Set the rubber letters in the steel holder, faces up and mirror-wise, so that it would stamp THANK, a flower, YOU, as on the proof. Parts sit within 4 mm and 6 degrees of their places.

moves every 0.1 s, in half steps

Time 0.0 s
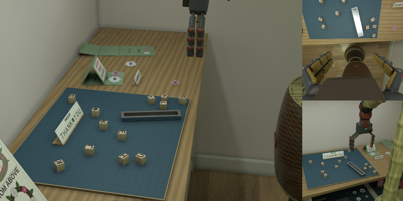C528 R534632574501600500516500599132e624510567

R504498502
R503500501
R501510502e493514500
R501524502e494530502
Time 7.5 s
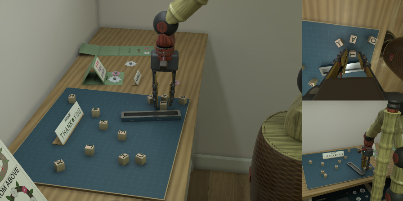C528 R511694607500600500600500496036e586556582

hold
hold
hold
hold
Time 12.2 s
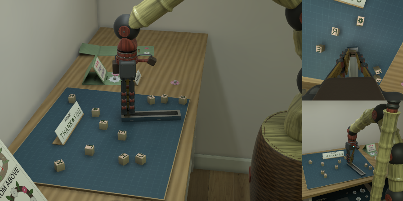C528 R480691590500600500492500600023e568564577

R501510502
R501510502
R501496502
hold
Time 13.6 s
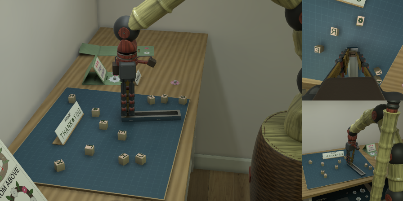C528 R480692590500600500492500600030e567565577

R503496501
R502488499
R502474499500500500512
R503464479500508500500
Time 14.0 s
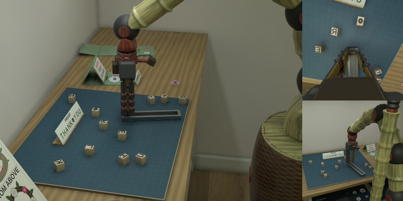C528 R480690590500600500492500600032e568564577

R503464446500520500500
R503470407500532500500
R503478381500542500500
R503484366500548500500
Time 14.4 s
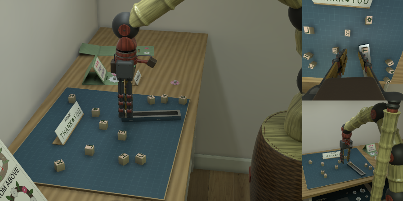C528 R480685573500600500512500599044e571562570

R502490362498550501500
R504494361497550499500
R505498362497550499500
R504502375497544499500
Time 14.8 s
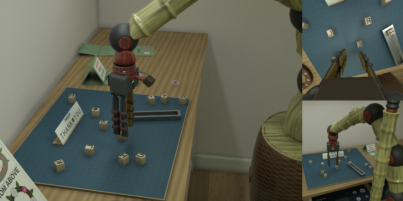C528 R481684545500600501546499589044e571562559

R503504392498538501500
R503506421498528501500
R501506451497520502500
R502504477496510501500
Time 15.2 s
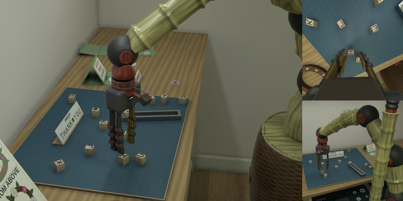C528 R481686527500600501564499577044e569564552

hold
hold
hold
hold
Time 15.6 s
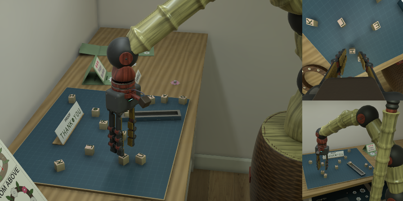C528 R481686526500600500565500576044e569564551

R503508501500500500492
R501520502
R501532502
R501534502
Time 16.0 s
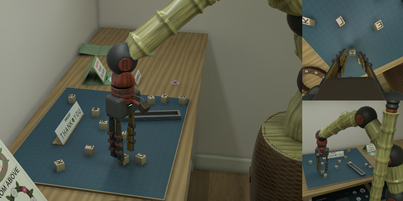C528 R481691526501600500565500576039e567566551

R501526502
R503512501
hold
hold
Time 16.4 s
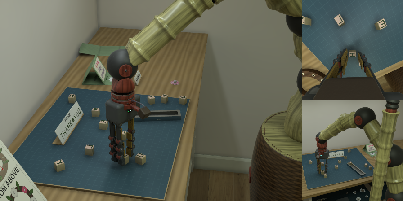C528 R481694526500600500565500576036e565567550

hold
R501498502500500500484
hold
hold
hold
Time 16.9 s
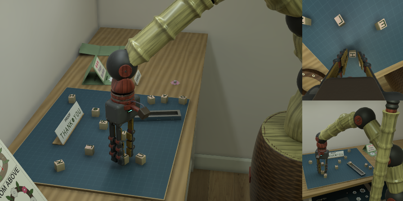C528 R481694526501600500565500576035e565567550

hold
hold
R504496502500500500494
hold
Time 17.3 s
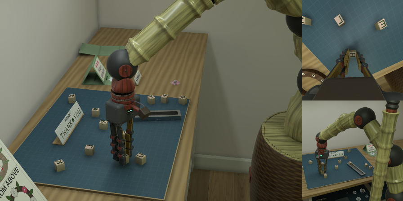C528 R481694526501600500565500576023e565567550

hold
R501496502
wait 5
R504496502
hold
hold
